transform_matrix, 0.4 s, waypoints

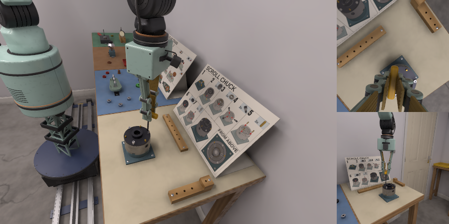R -219 -766 1054, 0 0 -100, -99 15 0, 14. Base. Camera -640 -920 1419, 77 15 -62, 27 -96 9
matrix: -0.152 -0.988 0.001 -0.219 -0.988 0.152 0.001 -0.766 -0.001 0.000 -1.000 1.054; gripper: 0.014
base: 0.000 0.000 0.000

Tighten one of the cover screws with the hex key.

matrix: -0.015 -1.000 -0.003 -0.219 -1.000 0.015 -0.003 -0.766 0.003 0.003 -1.000 1.057; gripper: 0.012
